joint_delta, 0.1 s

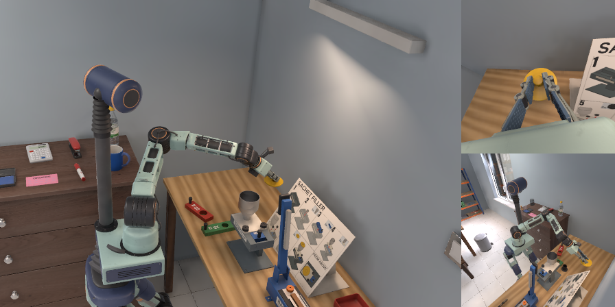R joints -73 72 -93 104 115 62 115, 672 240 1002, 69 28 -67, 37 -93 -1, 23. Torso joints 302. Base. Camera -209 -1370 2099, 33 81 -48, 94 -33 9

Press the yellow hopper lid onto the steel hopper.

R484457458543466550456489 B500500500
